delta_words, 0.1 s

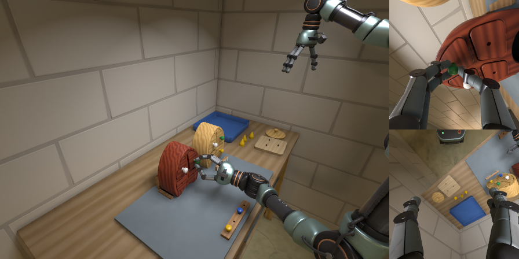R 454 170 888, 0 100 0, -95 0 -32, 126, tips 0 -75 146, 12 74 147, -12 74 147. L 24 511 665, -87 -7 48, -29 86 -41, 10, tips 0 14 145, 12 -14 147, -12 -12 146. Base. Camera 1520, 1 47 88, 100 -1 0

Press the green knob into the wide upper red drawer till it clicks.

R right 0 L left 5 away 3 close 10t500484493i500515494m500512495 B500500500
